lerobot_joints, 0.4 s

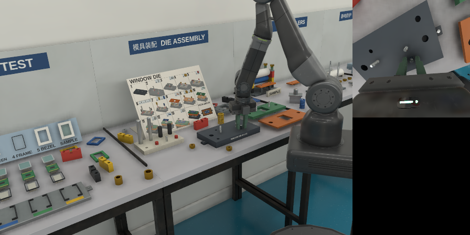R joints 5 37 123 -16 17 67, 382 -107 45, 6 -9 -99, -83 -56 -1, 22. Torso joints 464. Base. Camera 127 1199 600, 38 -86 -35, -92 -38 -7
{"j1.pos": 4.7, "j2.pos": 37.2, "j3.pos": 122.9, "j4.pos": -16.4, "j5.pos": 16.5, "j6.pos": 66.9, "grip.pos": 20, "t1.pos": 463.6, "forward.pos": 0.0, "left.pos": 0.0, "turn_left.pos": 0.0}

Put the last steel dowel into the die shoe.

{"j1.pos": 4.7, "j2.pos": 35.2, "j3.pos": 122.3, "j4.pos": -14.1, "j5.pos": 18.9, "j6.pos": 64.5, "grip.pos": 20, "t1.pos": 463.8, "forward.pos": -0.1, "left.pos": 0.2, "turn_left.pos": 0.0}
